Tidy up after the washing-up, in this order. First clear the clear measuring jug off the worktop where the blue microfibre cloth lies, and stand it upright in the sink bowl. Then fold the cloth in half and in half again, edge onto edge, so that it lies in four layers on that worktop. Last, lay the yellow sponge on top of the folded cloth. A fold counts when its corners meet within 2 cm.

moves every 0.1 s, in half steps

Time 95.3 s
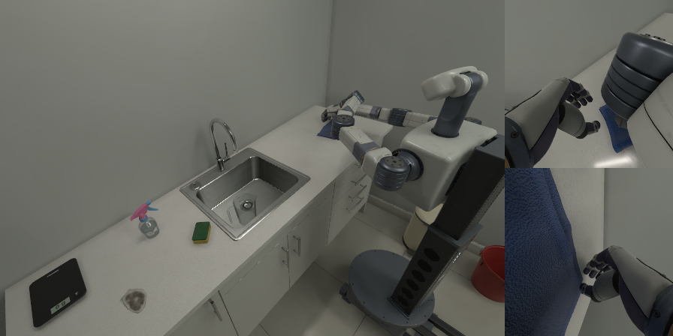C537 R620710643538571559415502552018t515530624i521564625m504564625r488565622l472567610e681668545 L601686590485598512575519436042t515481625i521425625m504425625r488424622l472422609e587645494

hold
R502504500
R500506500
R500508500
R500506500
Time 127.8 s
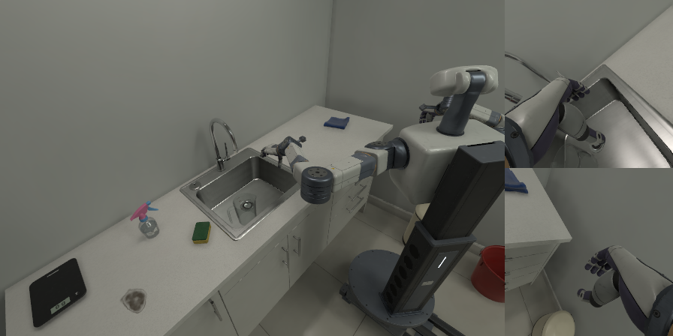C537 R716682544503599515518485597042t515518624i521575625m504575625r488576622l472577610e784670490 L502687499484596522561527425089t515505624i521401625m504401625r487402622l473403606e535634389

L399508396498470498500e539482456
L397508394498468498500
L395508394498468498500
L395510394498470498500
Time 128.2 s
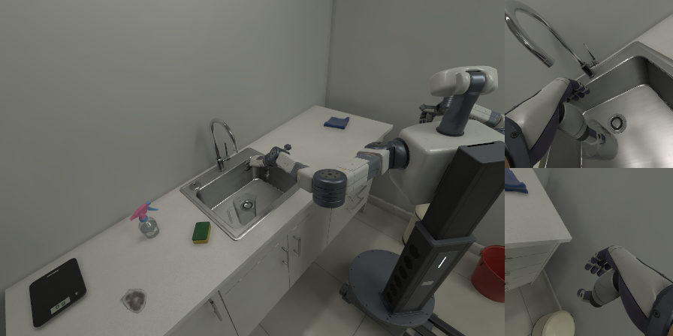C537 R716682544503599515518485597042t515518624i521575625m504575625r488576622l472577610e784670490 L481689478482597518576525440089t515505624i521401625m504401625r487402622l473403606e542630381

L395510394496470498500
L397512394496468500500
L397512396498468500500e498502502
L397512396498470498500e491510505
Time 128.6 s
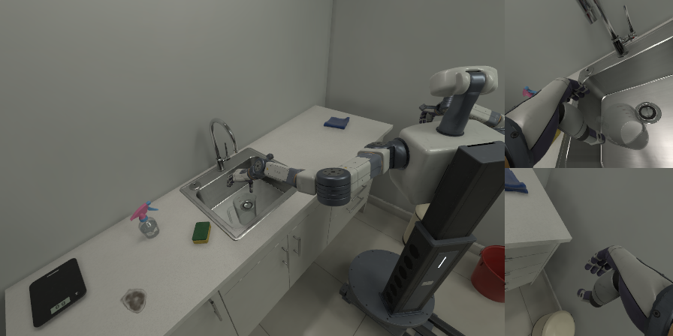C537 R716682544503599515518485597042t515518624i521575625m504575625r488576622l472577610e784670490 L461691457480597512587523456089t515505624i521401625m504401625r487402622l473403606e544628380

L395512396498470498500e484506514
L395512396498468498500e480510520
L397512396498468500500
L399512398498470500500
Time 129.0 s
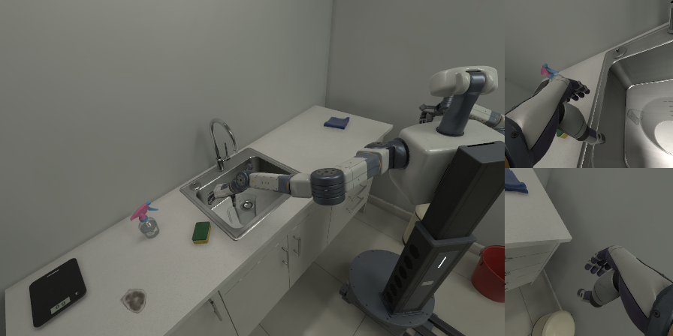C537 R716682544503599515518485597042t515518624i521575625m504575625r488576622l472577610e784670490 L440693436480598507595521475089t515505624i521401625m504401625r487402622l473403606e540630383

L399512398496470500500
L411510412498474498500
L427508428498478498500
L451506452498486500500
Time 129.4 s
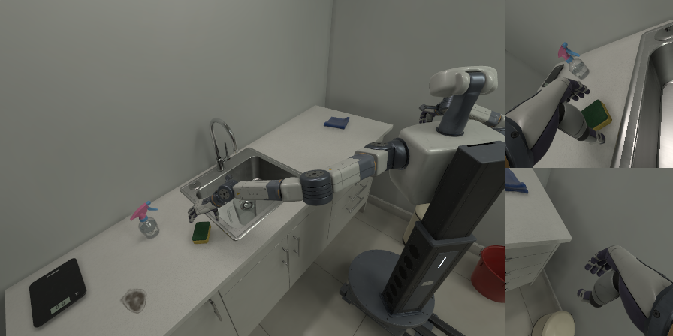C537 R716682544503599515518485597042t515518624i521575625m504575625r488576622l472577610e784670490 L423696418481598503598519492089t515505624i521401625m504401625r487402622l473403606e533637391

L471504473498492502500
L482502484498494502500
L487500489
L491500493
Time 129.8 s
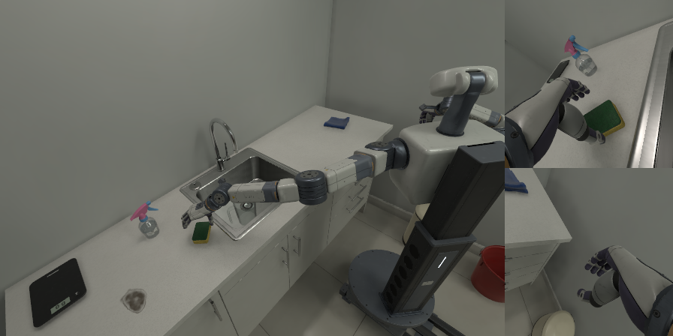C537 R716682544503599515518485597042t515518624i521575625m504575625r488576622l472577610e784670490 L418696413480598501598520497089t515505624i521401625m504401625r487402622l473403606e531640394

L496500498500498500500
hold
hold
hold
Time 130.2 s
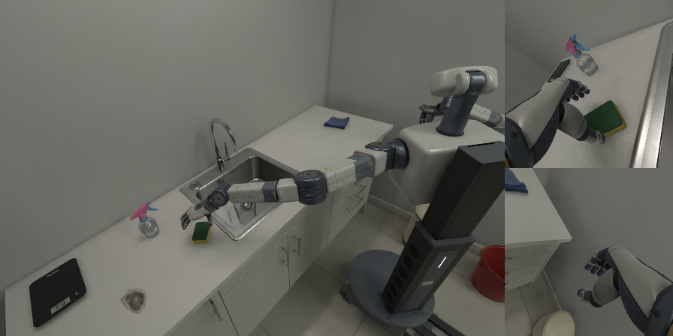C537 R716682544503599515518485597042t515518624i521575625m504575625r488576622l472577610e784670490 L417696413480598501598520498089t515505624i521401625m504401625r487402622l473403606e530640395

L500518498
L500538498500498500500
L500552498
L500550498500496500500
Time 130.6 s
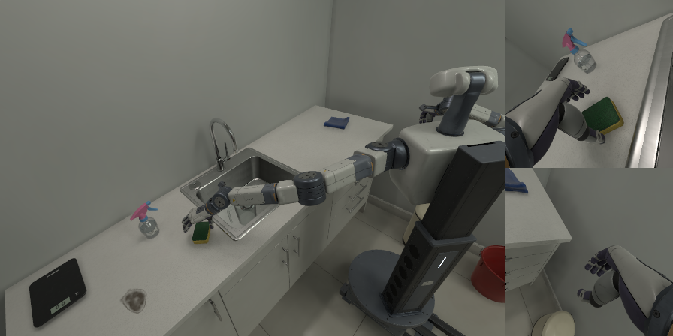C537 R716682544503599515518485597042t515518624i521575625m504575625r488576622l472577610e784670490 L418702413480598500598520499089t515505624i521401625m504401625r487402622l473403606e530643395

L500542496
L500534498
L500520498
hold
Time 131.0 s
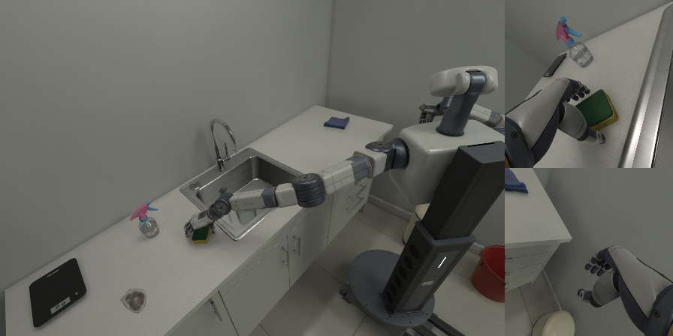C537 R716682544503599515518485597042t515518624i521575625m504575625r488576622l472577610e784670490 L418709412480598500598520500089t515505624i521401625m504401625r487402622l473403606e529646396

hold
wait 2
Lt500494500i500507500m500506500r500505500l500505502
Lt500488500i500513500m500512500r500511500l500511503
Lt500488500i500512500m500512500r500511500l500512502
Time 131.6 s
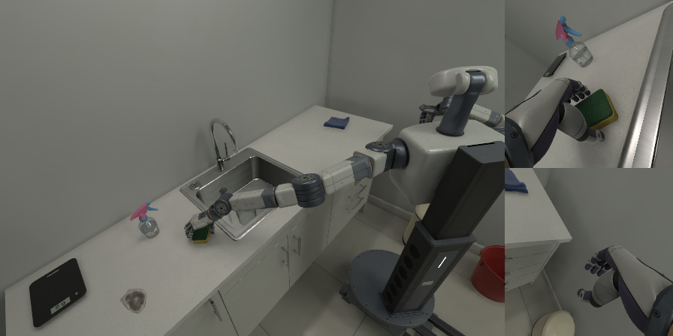C537 R716682544503599515518485597042t515518624i521575625m504575625r488576622l472577610e784670490 L418709412480598500598520500076t515499625i521409625m504408625r487407622l473410609e529645396

Lt500489500i500512500m500512500r500511500l499511500
Lt500489500i500505500m500511500r500511500
Li500505500m500505500r500505500
Lt500497500i500505500m500505500r500505500
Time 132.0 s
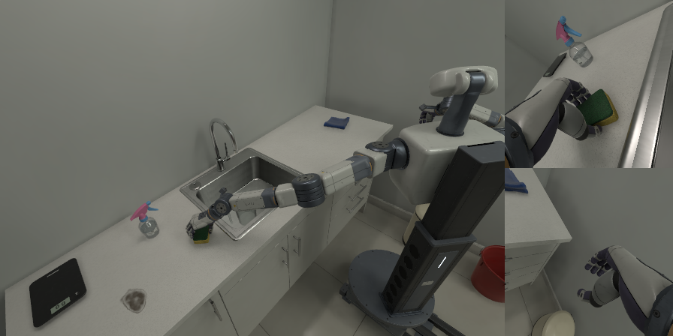C537 R716682544503599515518485597042t515518624i521575625m504575625r488576622l472577610e784670490 L418709412480598500598520500056t515489625i521418625m504419625r487419622l472421609e529645396

Lt500502500
Lt500498500i500501500m501501500r500506499l500502500
Lt500490499i500503499m501502499
Lt501484499i500505499m500503499
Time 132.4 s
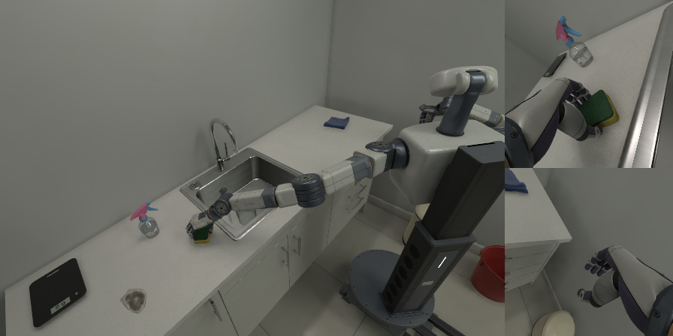C537 R716682544503599515518485597042t515518624i521575625m504575625r488576622l472577610e784670490 L418709412480598500598520500055t515491625i521420625m504421625r487423622l472422609e529645396

Lt500484498i500506499m500504499
Lt500486499i500507500m500505500r500504500l501502500
Lt500487499i500507500m500506500r500505500l501503500
Li500507500r500505500l500504500
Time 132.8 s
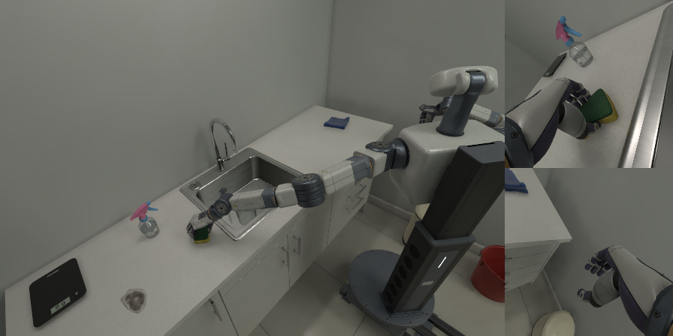C537 R716682544503599515518485597042t515518624i521575625m504575625r488576622l472577610e784670490 L418709412480598500598520500043t516482624i521424625m504424625r487425622l473425609e529645396

Lm500505499r501506500l500504500
Lt499493499r501506500l500504500
Lt499495499r500506500
Lt499496499i500503500m500503500l500502500
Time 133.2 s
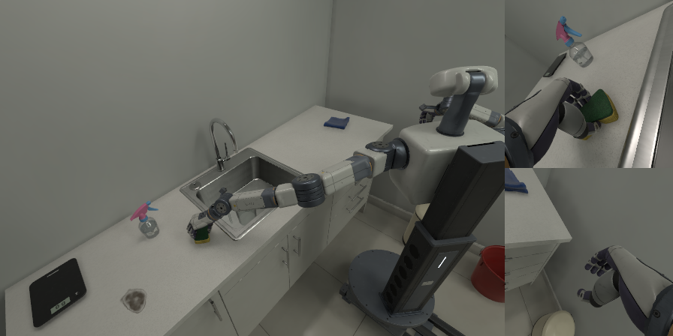C537 R716682544503599515518485597042t515518624i521575625m504575625r488576622l472577610e784670490 L418709412480598500598520500042t516483624i521426625m504426625r487429622l473430609e529645396

L500486500t499497500i500502500
L502458502500498500500
L516434516500502500500t499496500i500502500
L540422541500510500500
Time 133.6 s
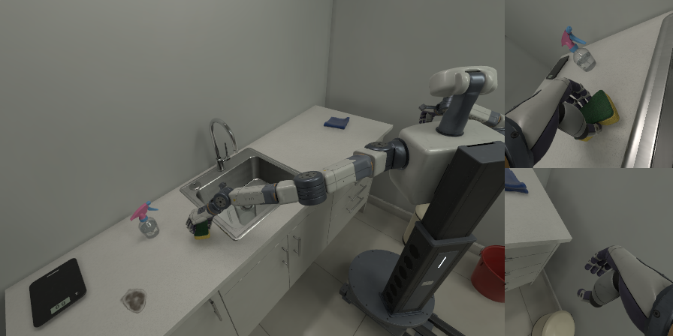C537 R716682544503599515518485597042t515518624i521575625m504575625r488576622l472577610e784670490 L419700414480598500598520499046t516486625i521425626m504427625r487430622l472430609e530641394

L567432568500518500500
L589456590500524500500m500501500
L601482604500528500500
L603494608502528498500t499494499i500502499
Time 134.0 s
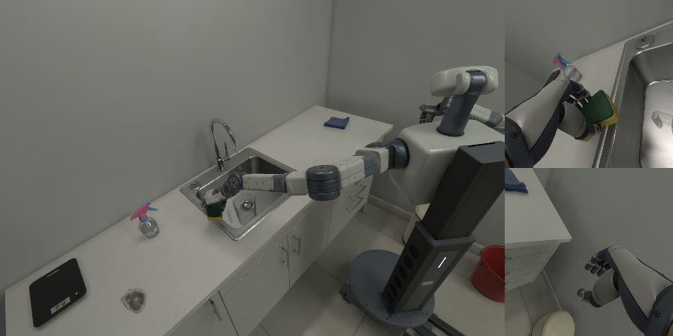C537 R717682544503599515518485597042t515518624i521575625m504575625r488576622l472577610e784670490 L436692432480598503596520483046t516487625i521425626m504426626r487430622l472430609e538629387

L605496608502528498500
L603494608500528498500
L605494608500530498500
L605494608500530498500
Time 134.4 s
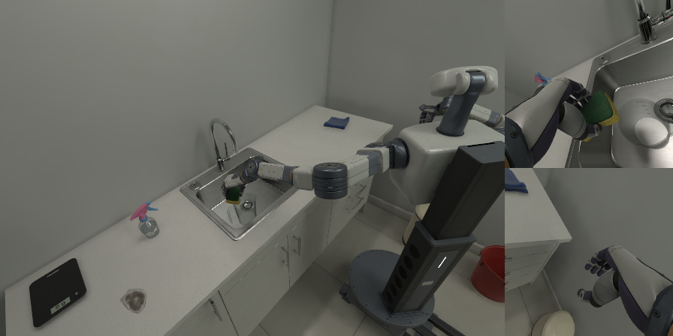C537 R716682544503599515518485597042t515518624i521575625m504575625r488576622l472577610e784670490 L457691453481598506592520465047t516487625i521425625m504426626r487430622l472430609e542624383

L605494608502528498500
L605494608502528500500e494508503
L603494608500528500500e487512509
L603494608500528498500e480512518
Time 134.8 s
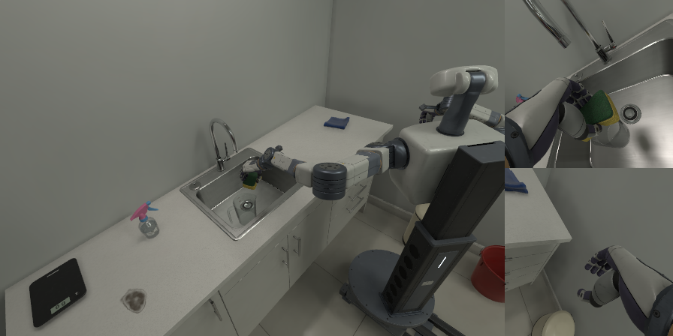C537 R716682543503599515518485597042t515518624i521575625m504575625r488576622l472577610e784670490 L477689474482598510583520449047t516487625i521425625m504426626r487430622l472430609e542625383

L601496608500526498500
L603496608500526498500
L603498608500526500500
L603498608500526500500
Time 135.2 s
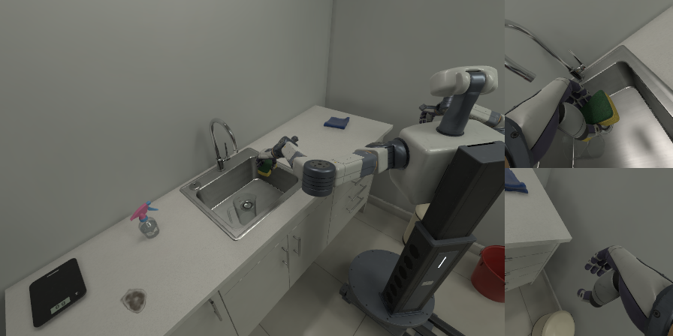C537 R716682544503599515518485597042t515518624i521575625m504575625r488576622l472577610e784670490 L498689495485598513573520435047t516487625i521425625m504426626r487430622l472430609e535628391

L603498606500526498500
L603498608500526498500
L603500608502526500500
L603500606502524500500
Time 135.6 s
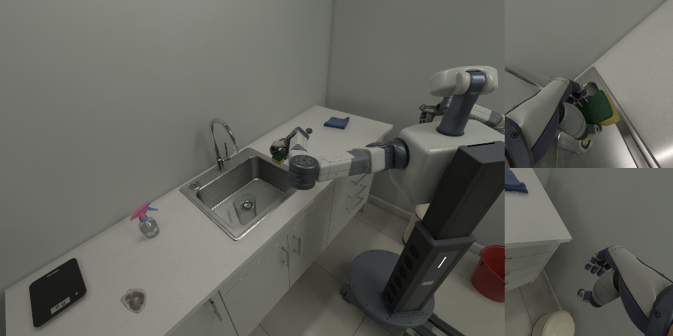C537 R716682544503599515518485597042t515518624i521575625m504575625r488576622l472577610e784670490 L518688517487598516561520423047t516487625i521425625m504426626r487430622l472430609e526633406

L601500606500526500500
L601502606500528498500
L601502608500530500500
L601502606500530500500
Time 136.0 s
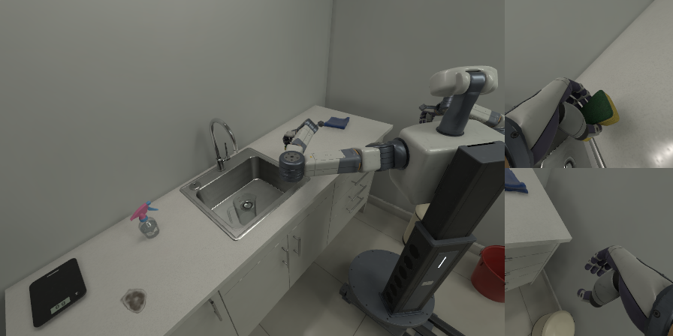C537 R716682544503599515518485597042t515518624i521575625m504575625r488576622l472577610e784670490 L538689538491598517545520413047t516487625i521425625m504426626r487430622l472430609e519644428

L603502606502530500500
L605502608502530500500e510554630
L601504606500530500500e522542629
L601502608500530500500e532538626
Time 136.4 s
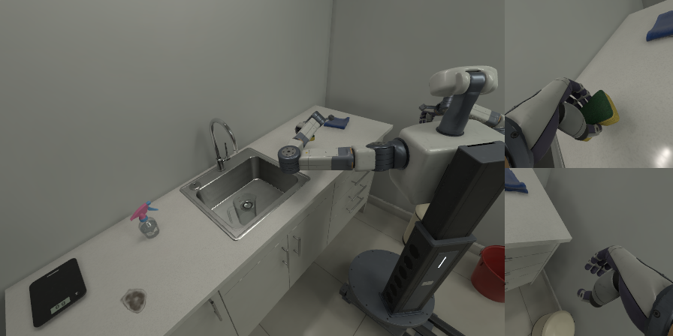C537 R716682544503599515518485597042t515518624i521575625m504575625r488576622l472577610e784670490 L559689559495598519526519405047t516487625i521425625m504426626r487430622l472430609e521655454

L603504608500530500500e543540623
L603506606502528500500e551534618
L603506606502528500500e558528611
L601506606502528498500e567518608
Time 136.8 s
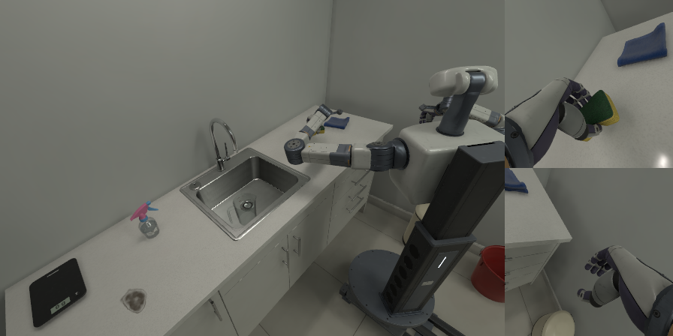C537 R716682544503599515518485597042t515518624i521575625m504575625r488576622l472577610e784670490 L579690580498598519507519402047t516487625i521425625m504426626r487430622l472430609e531661478

L601506606502528498500
L601506608502526500500
L603506608502526500500
L601506608502526500500
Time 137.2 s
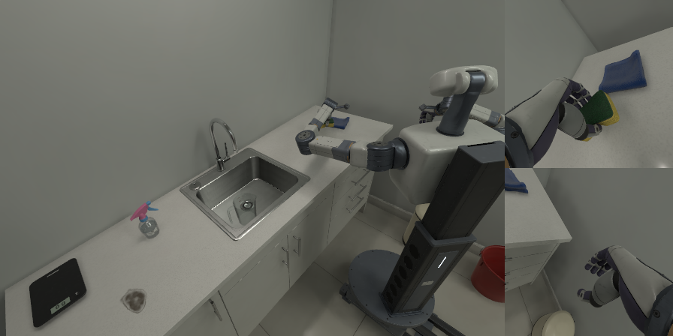C537 R716682544503599515518485597042t515518624i521575625m504575625r488576622l472577610e784670490 L600691601502598519489519403047t516487625i521425625m504426626r487430622l472430609e547663498

L599508605502528500500
L599506605502528500500
L592508597502524498500
L577504583502520498500
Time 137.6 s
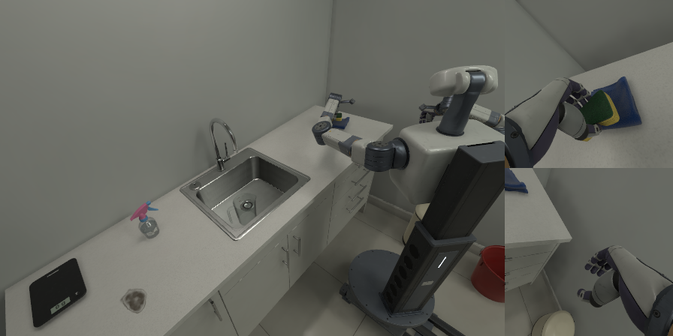C537 R716682544503599515518485597042t515518624i521575625m504575625r488576622l472577610e784670490 L619693621506598519472519406047t516487625i521425625m504426626r487430622l472430609e571662514

L555504562502514500500
L532500538502508500500
L516502522502504500500
L508502515
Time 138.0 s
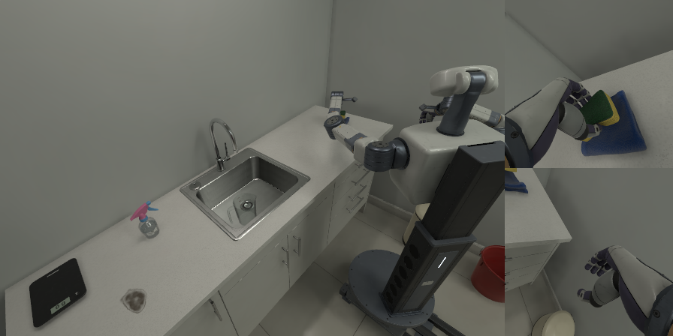C537 R716682544503599515518485597042t515518624i521575625m504575625r488576622l472577610e784670490 L626693628507598519466520408047t516487625i521425625m504426626r487430622l472430609e587659520

L509502511500502500500
L505500507
hold
hold
